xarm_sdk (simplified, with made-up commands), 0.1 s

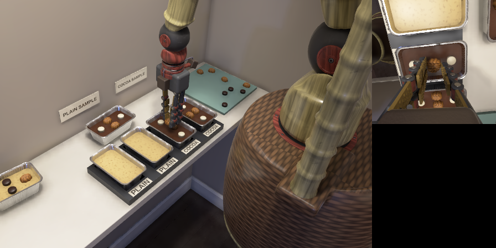R 455 -8 93, 1 -1 -100, 100 -7 1, 28. Base. Camera -101 669 796, 45 -62 -64, -77 -63 7
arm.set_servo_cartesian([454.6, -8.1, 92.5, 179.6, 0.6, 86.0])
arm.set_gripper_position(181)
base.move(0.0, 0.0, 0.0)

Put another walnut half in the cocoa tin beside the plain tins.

arm.set_servo_cartesian([451.3, 3.6, 92.1, 179.7, 0.2, 90.0])
arm.set_gripper_position(170)
base.move(0.0, -0.1, 0.0)
